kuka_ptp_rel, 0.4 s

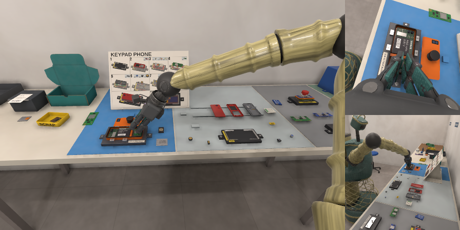R joints 134 40 46 117 -51 -32 159, 693 -43 52, 19 55 -81, 94 -33 0, 8. Torso joints 424. Base. Camera 135 -26 470, 79 -24 -56, -29 -96 0

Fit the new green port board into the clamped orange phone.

PTP_REL {A1 0.49, A2 -0.46, A3 -0.77, A4 0.03, A5 0.90, A6 0.58, A7 -0.68}
GRIP(5.5)
SET_torso({t1 -1.3})
